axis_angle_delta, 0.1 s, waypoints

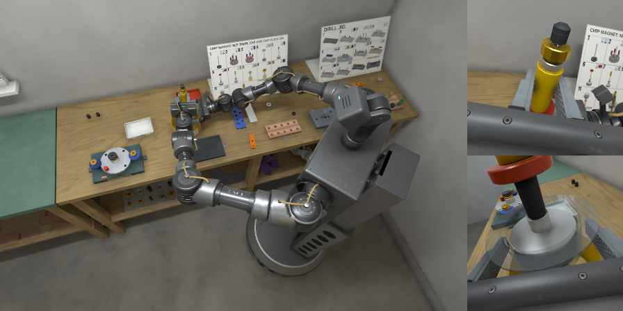R 768 5 127, 70 68 -21, 70 -71 0, 108. L 765 2 262, 63 -75 -21, -77 -64 -3, 28. Base. Camera 147 602 1244, 23 -42 -88, -84 -55 4

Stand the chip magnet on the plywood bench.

right position: -1.0 -1.2 0.0; rotation: -0.67 -0.67 -0.32 0.4
left position: -0.1 -0.1 0.2; rotation: -0.53 -0.84 0.10 0.3; gripper: 0.0
base: 0.0 0.0 0.1
